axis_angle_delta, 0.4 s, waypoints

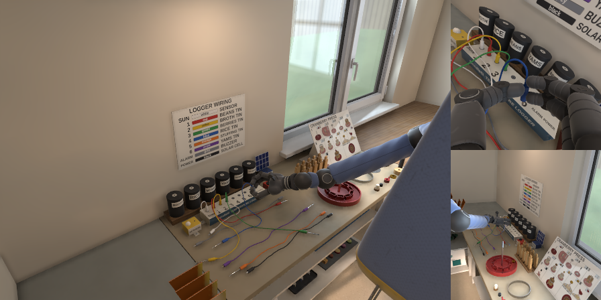R 838 -44 129, 79 46 -40, 60 -72 36, 2, tips 0 -14 159, 15 10 159, -15 11 160. Base. Camera -91 650 937, 76 -45 -46, -52 -85 -3

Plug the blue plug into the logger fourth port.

position: 4.8 5.6 -1.5; rotation: 0.95 -0.28 -0.17 24.2; gripper: 0.0; thumb: 0.0 1.7 -1.2; index: 0.0 -1.2 -0.7; middle: 0.0 -1.6 -0.9
base: 0.0 0.0 0.0
